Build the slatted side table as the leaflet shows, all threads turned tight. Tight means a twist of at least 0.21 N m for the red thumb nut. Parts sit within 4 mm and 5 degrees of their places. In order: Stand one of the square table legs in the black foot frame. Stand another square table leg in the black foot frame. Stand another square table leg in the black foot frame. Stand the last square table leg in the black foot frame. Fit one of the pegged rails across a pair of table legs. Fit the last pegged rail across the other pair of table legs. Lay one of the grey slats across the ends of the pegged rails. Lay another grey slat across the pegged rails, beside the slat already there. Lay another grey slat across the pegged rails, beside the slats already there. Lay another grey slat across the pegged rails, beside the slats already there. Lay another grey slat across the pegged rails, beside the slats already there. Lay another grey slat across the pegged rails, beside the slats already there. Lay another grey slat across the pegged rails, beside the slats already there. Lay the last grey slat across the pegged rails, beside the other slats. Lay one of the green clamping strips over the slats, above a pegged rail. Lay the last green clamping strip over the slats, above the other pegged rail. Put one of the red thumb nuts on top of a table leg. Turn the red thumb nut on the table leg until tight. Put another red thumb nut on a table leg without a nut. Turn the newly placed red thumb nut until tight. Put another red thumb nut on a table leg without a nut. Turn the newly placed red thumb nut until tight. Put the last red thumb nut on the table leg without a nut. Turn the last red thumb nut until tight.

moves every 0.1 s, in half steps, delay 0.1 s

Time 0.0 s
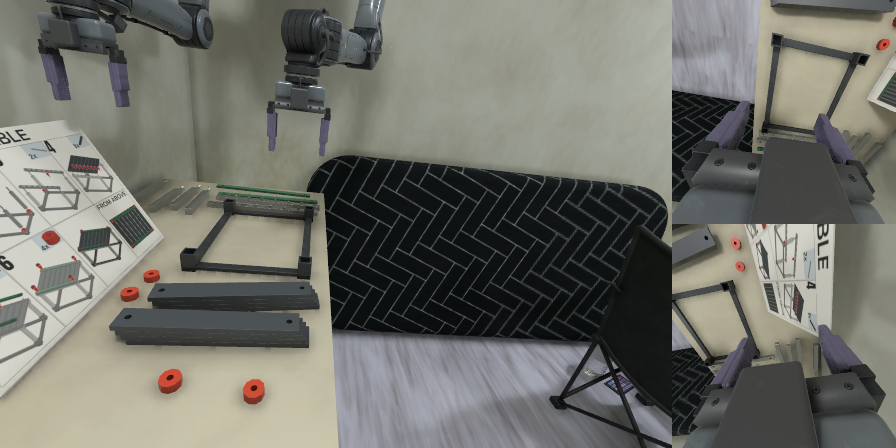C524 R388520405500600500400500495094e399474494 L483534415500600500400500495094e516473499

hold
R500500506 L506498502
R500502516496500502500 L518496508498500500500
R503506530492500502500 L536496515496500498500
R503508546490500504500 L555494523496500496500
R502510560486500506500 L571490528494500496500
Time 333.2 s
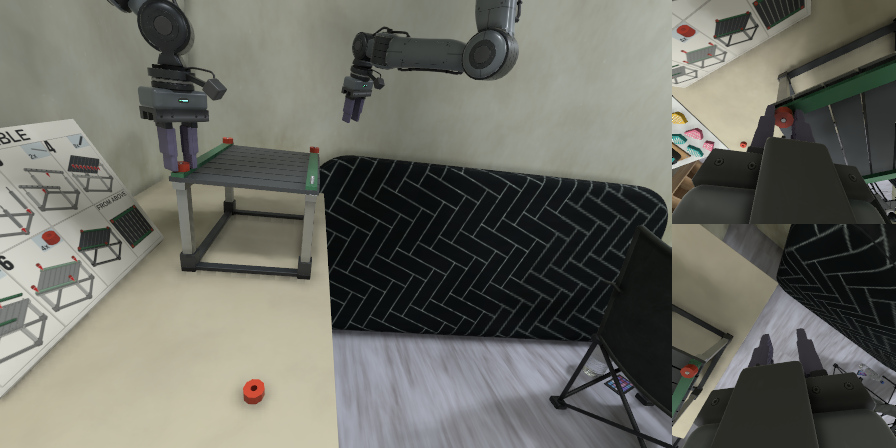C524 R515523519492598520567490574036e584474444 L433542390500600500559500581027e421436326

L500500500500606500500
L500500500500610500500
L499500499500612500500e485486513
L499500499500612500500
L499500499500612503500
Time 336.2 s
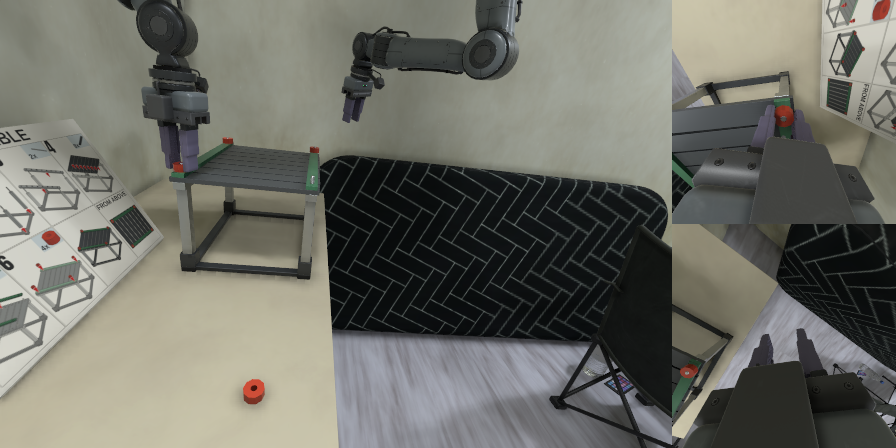C524 R515523519492598520567490574036e584474444 L433542390500600500402500519027e409423338

hold
hold
L499500504500508500500
L500500503500520500500
L499500501500536500500
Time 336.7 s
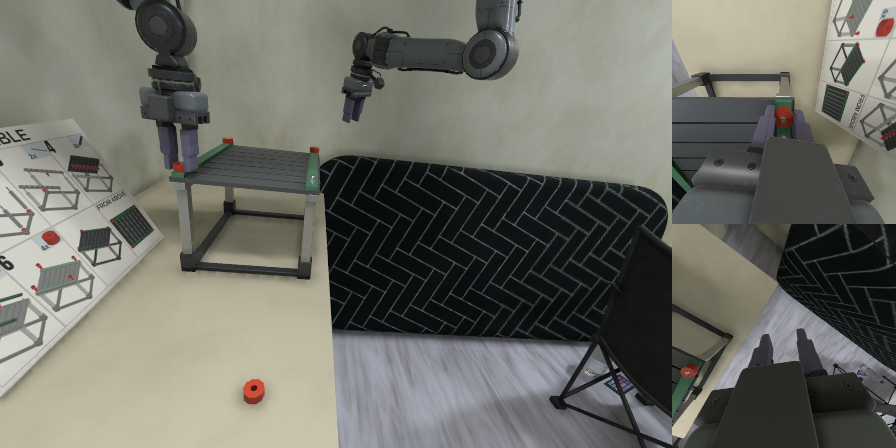C524 R515523519492598520567490574036e584474444 L433542390501600500401501516027e409423338

L499500501500550500500
L499500499500558500500
L497500497500560500500
L496500499500548500490
L496500502500532500511
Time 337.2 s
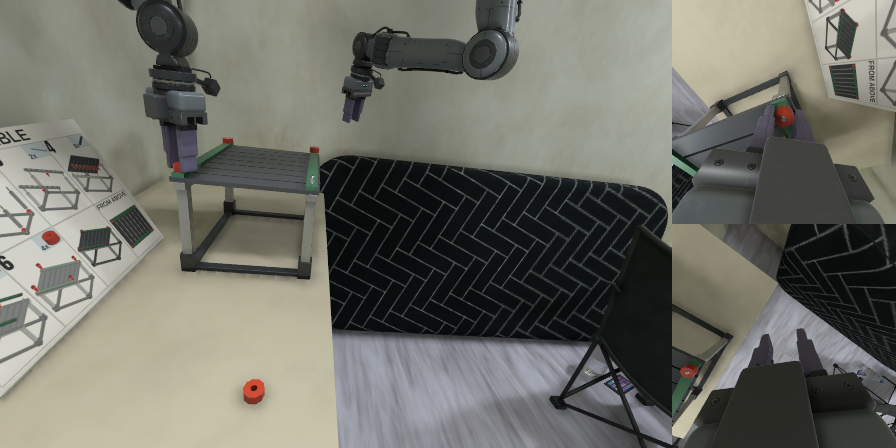C524 R515523519492598520567490574036e584474444 L433542390501600500417501556028e408422340

L496500502500516500500e495492509
hold
hold
hold
hold
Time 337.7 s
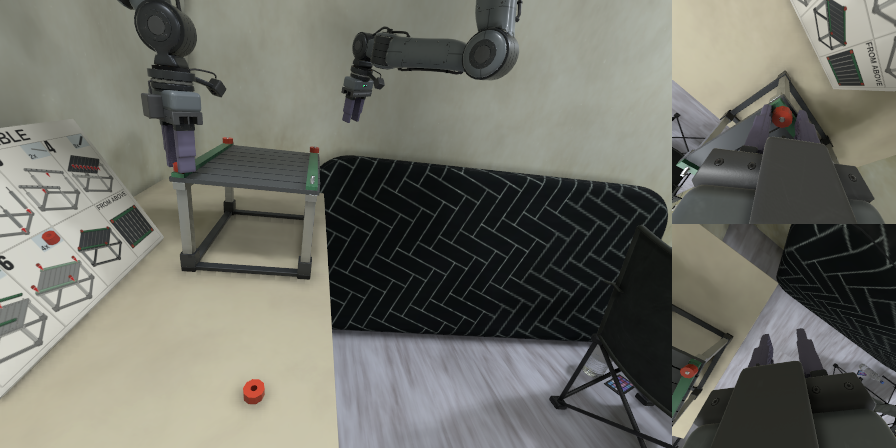C524 R515523519492598520567490574036e584474444 L433542390501600500426501567039e407420341

hold
hold
L501494499
L501488499
L503480497500496500500
L505476491500488500503
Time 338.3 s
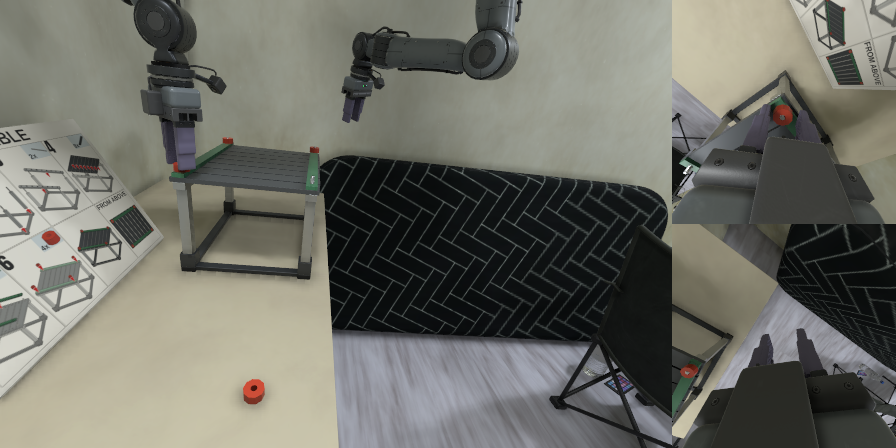C524 R515523519492598520567490574036e584474444 L433540390501600500426501567039e407420341

L515476478500474500500
L523480467500460500500
L534492453500444500500
L543504444500432500500
L547518437500424500500
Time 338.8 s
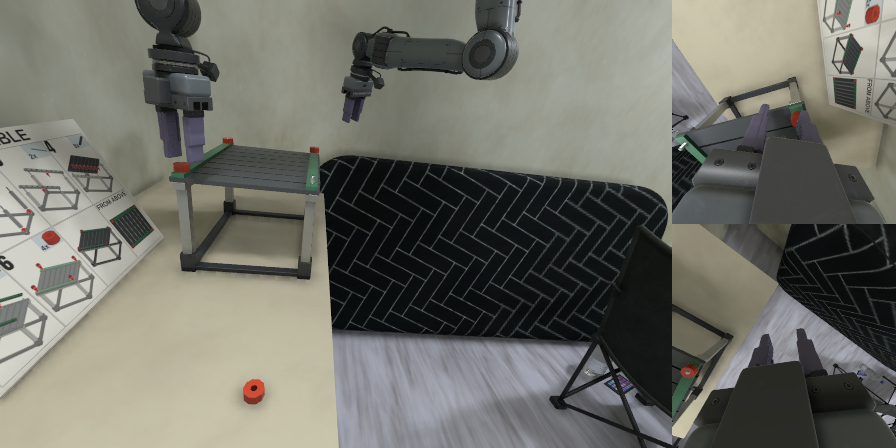C524 R515523519492598520567490574036e584474444 L439536381501600500407501536042e409418332

L547528437499422501500
L547538437499422501500
L547546437500422500500
L547548434500422500500e523520473
L545548435501422501500e522522480
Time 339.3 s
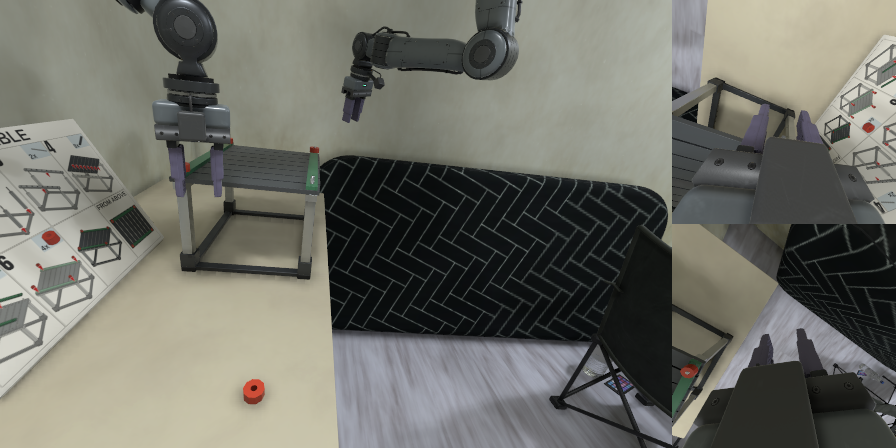C524 R515523519492598520567490574036e584474444 L452546364500600500407500462042e416422320

L548548438501422501500
L548550435500422500500
L548550435500422500500
L547548437500422500500
L547548437500422500500
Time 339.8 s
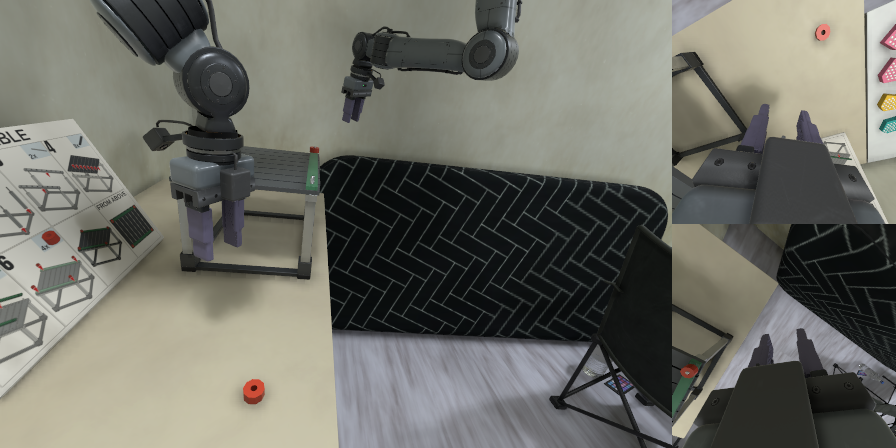C524 R515523519492598520567490574036e584474444 L466559346500600500458500409042e423429315

L547548437501422501500
L547548437500422500500
L545548438500424500500
L540542444500432500500
L534534453500444500500e535528495
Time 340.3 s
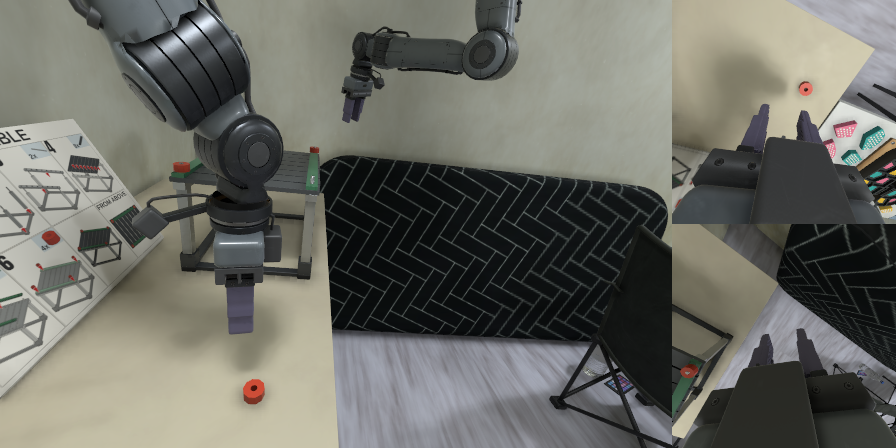C524 R515523519492598520567490574036e584474444 L478573329500600500530500405042e434440311

L523524467499460501500
L515516481500474500500
L505508491500488500500
hold
L500500503500500500500
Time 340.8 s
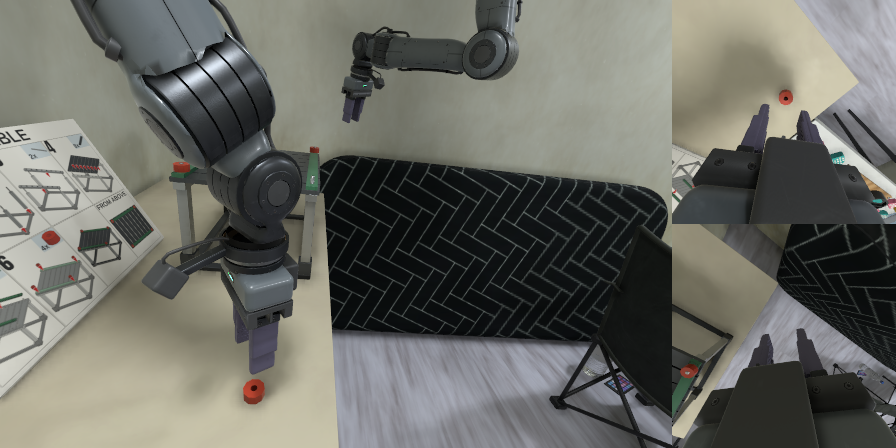C524 R515523519492598520567490574036e584474444 L483578322500600500556500417042e441444309

hold
hold
hold
L500510497
L500522497
L503540497500502500500
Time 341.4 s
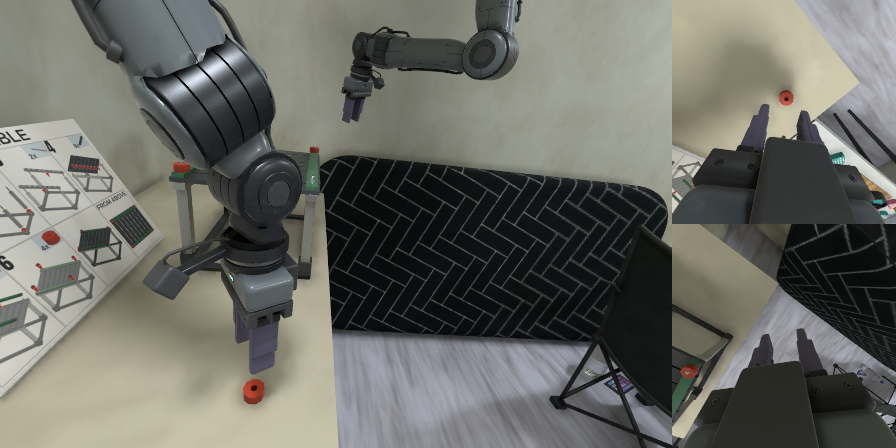C524 R515523519492598520567490574036e584474444 L483579322500600500556500417042e441445310

L503552497
L503550497500502500500
L500542497
L500532497
L501524499
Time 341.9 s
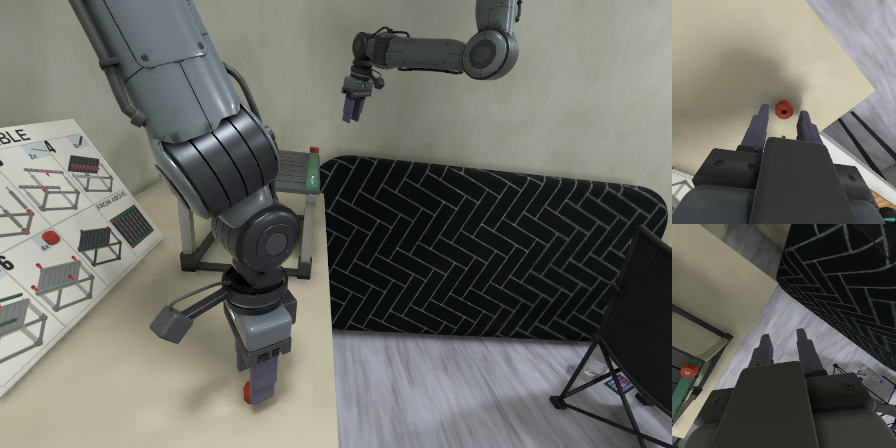C524 R515523519492598520567490574036e584474444 L483591321500600500554500416042e448453315

L501516499
L499510499
hold
hold
L499500501500500500480
